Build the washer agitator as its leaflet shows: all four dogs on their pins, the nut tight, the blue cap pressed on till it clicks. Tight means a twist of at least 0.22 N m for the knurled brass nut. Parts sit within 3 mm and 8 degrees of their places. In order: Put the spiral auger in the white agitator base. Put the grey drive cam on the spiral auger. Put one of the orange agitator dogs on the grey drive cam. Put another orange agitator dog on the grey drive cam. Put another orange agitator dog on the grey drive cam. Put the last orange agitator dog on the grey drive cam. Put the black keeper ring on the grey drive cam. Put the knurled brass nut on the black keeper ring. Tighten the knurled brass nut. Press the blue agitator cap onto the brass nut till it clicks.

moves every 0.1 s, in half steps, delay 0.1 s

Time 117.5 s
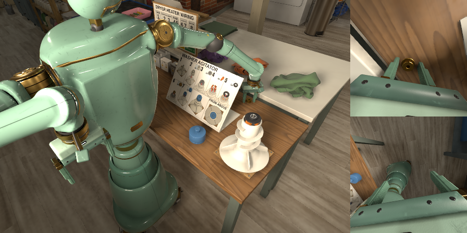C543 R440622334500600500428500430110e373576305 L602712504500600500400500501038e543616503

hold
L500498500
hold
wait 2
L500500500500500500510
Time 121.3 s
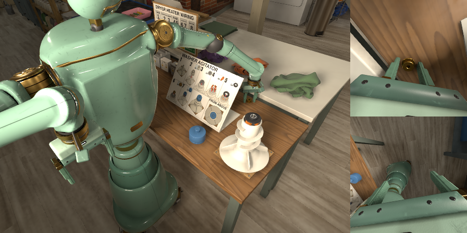C543 R439622334500600500428500430110e373576305 L603712504500600500400500501046e543616502

L499468502
L500466500
L500476500
L500488500
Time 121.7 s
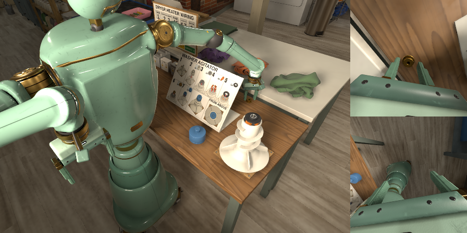C543 R439622334500600500428500430110e373576305 L603707504500600500400500501046e543611506

hold
hold
hold
L500514500
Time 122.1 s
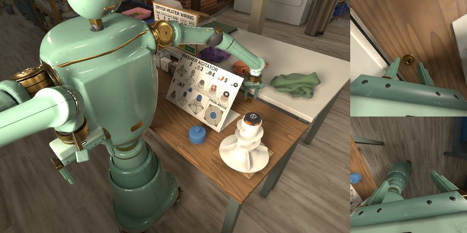C543 R440622334500600500428500430110e373576305 L603705504500600499400500501046e543610507

L502526501501500503500
L501532498
L500530500
L500518500501500498500
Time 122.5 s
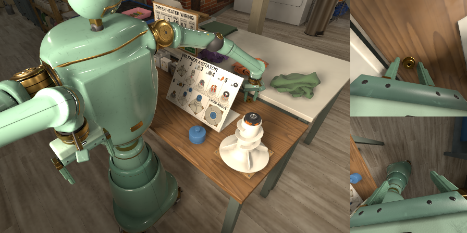C543 R440622334500600500428500430110e373576305 L603711504499600500400499500046e543615503

hold
hold
hold
hold
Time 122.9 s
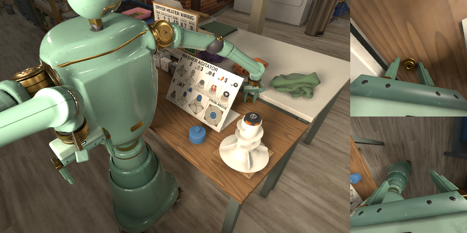C543 R439622334500600500428500430110e373576305 L603712504500600500400500500046e543617501

L500500500500500500460
L500500500500500500460
L500500500500500500460
L500500500500500500490
L500500500500500500490
L500500500500500500490
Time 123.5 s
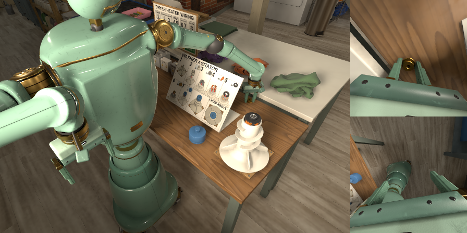C543 R439622334500600500428500430110e373576305 L603712504499600500400499500035e543617501

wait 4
L500500500500500500514
L500500500500500500511
hold
hold
L499492502
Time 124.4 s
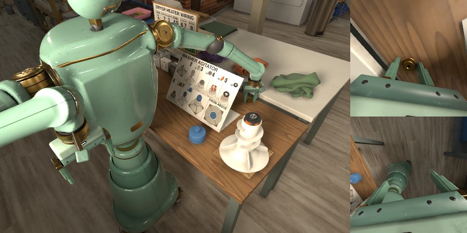C543 R439622334500600500428500430110e373576305 L603712504499600500400499500046e543617501

L499478502
L499468502
L499468502
L497476501
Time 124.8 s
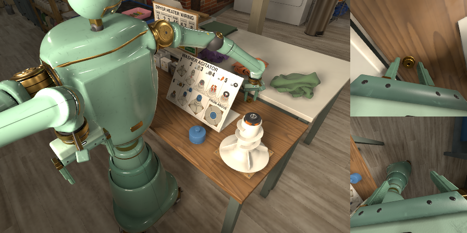C543 R440622334500600500428500430110e373576305 L603708504499600500400499500046e543613504

hold
L500496500
hold
hold
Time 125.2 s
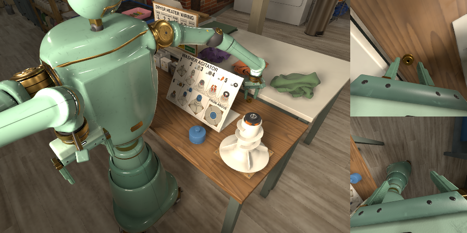C543 R440622334500600500428500430110e373576305 L603705504499600500400499500046e543611506

L500514500498500499500
L502528501
L502534501
L501528498
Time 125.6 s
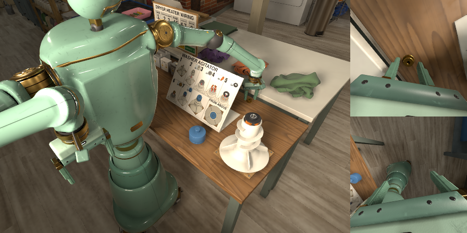C543 R439622334500600500428500430110e373576305 L603708504500600499400500500046e543614504

L500518500
hold
hold
hold
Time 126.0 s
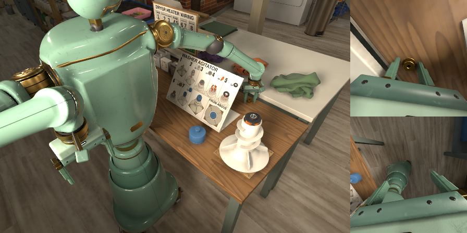C543 R439622334500600500428500430110e373576305 L603712504500600499400500500046e543618501

L500500500500500500460
L499500502500500500460
L499500502500500500460
L500500500500500500490
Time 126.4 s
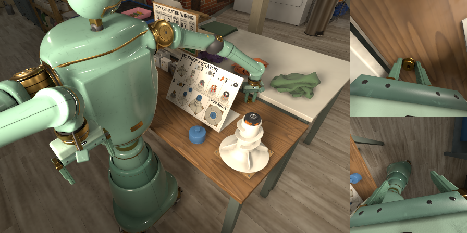C543 R440622334500600500428500430110e373576305 L603712504500600499400500500035e543617501

L500500500500500500490
L500500500500500500490
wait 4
L500500500500500500514
L500500500500500500511
hold
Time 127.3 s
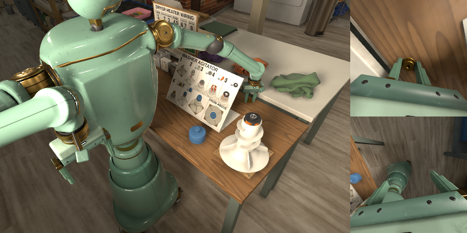C543 R439622334500600500428500430110e373576305 L603712504500600500400500501039e543617501

hold
L500492500
L499480502
L499470502
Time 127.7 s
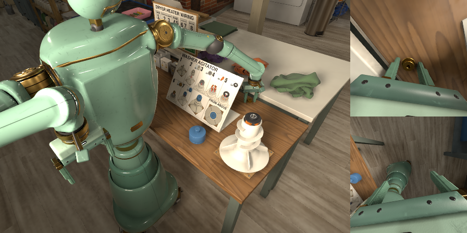C543 R440622334500600500428500430110e373576305 L603712504500600500400500500046e543617501

L499466502
L498476499
L498488499
hold
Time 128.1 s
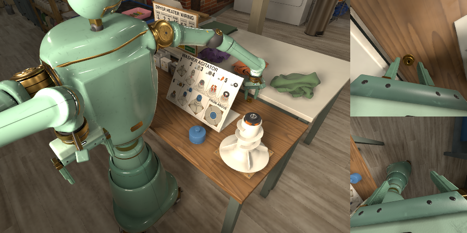C543 R439622334500600500428500430110e373576305 L603706504500600500400500500046e543611506

hold
hold
L500512500
L502526501
L502532501
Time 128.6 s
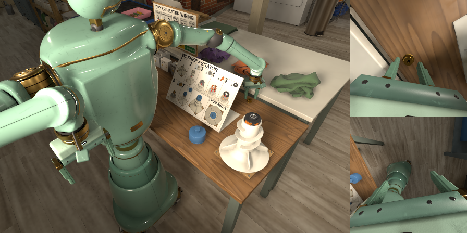C543 R439622334500600500428500430110e373576305 L603706504500600500400500500046e543612505

L500530500
L500518500
hold
hold
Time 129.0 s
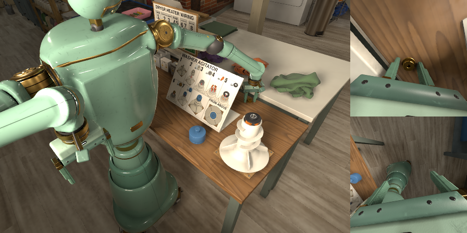C543 R440622334500600500428500430110e373576305 L603712504500600499400500500045e543618501

hold
L500500500500500500460
L500500500500500500460
L500500500500500500460
L500500500500500500490
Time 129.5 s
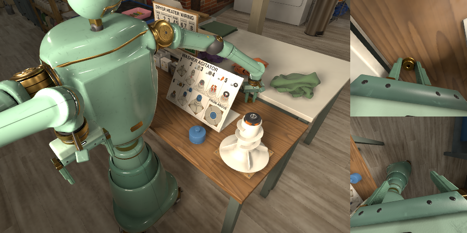C543 R439622334500600500428500430110e373576305 L604712504500600500400500500035e543618501

L500500500500500500490
L498500499500500500490
hold
hold
hold
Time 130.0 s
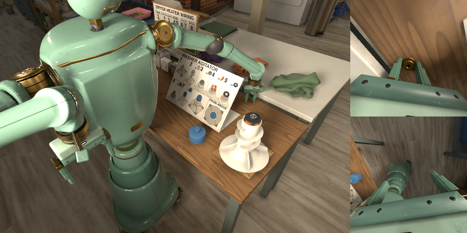C543 R439622334500600500428500430110e373576305 L604712504500600500400500501035e543618501

hold
hold
L499500502500500500514
L499500502500500500511
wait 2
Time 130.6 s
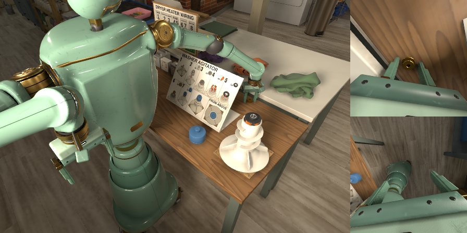C543 R439622334500600500428500430110e373576305 L603712504500600500400500501049e543618501

L500492500
L500478500
L500468500
L500468500
